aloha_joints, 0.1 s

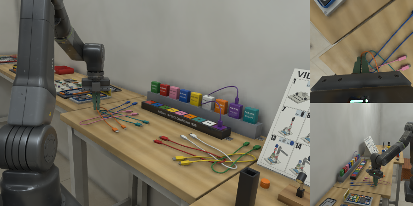R joints -46 28 90 0 62 -16, 426 281 28, 0 0 -100, 88 -48 0, 2. Torso joints 303. Base. Camera -130 -672 385, 65 70 -29, 74 -67 4
[-0.795, 0.497, 1.563, 0.000, 1.081, -0.278, 0.02, 0.303, 0.000, 0.000, 0.000]

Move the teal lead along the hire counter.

[-0.793, 0.441, 1.542, -0.008, 1.140, -0.277, 0.00, 0.303, 0.000, 0.000, 0.000]
